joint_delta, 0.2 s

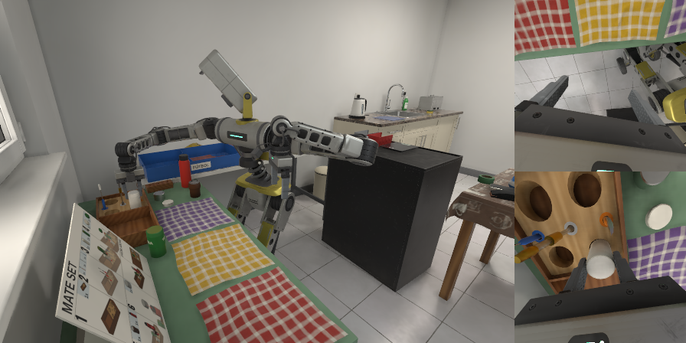R joints 71 60 -72 97 -99 93 145, 456 -321 105, 0 0 -100, -94 34 0, 46. L joints 93 91 -67 139 110 -107 12, 250 320 242, 0 0 -100, -64 -77 -1, 110. Torso joints 359. Base. Camera 902 746 592, -73 -58 -35, -62 78 -1

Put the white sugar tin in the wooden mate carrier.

R488499496497492486499497 B500500500
